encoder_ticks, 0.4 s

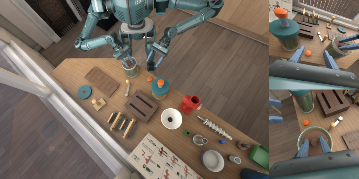R joints 64 30 -63 122 -123 82 34, 436 -5 134, 40 43 -81, 74 -68 0, 36. L joints 85 74 -92 136 -131 38 46, 448 160 158, 66 -51 -55, -59 -81 3, 65. Torso joints 409. Base. Camera 905 170 885, -33 -15 -93, -7 99 -14
2779,2393,1333,3434,643,2987,2430,36,3017,2891,1000,3600,554,2480,2575,65,409,0,0,2048

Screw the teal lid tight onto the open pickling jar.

2779,2393,1333,3435,644,2987,2430,37,2764,2872,1060,3594,204,2294,2696,91,408,0,0,2048
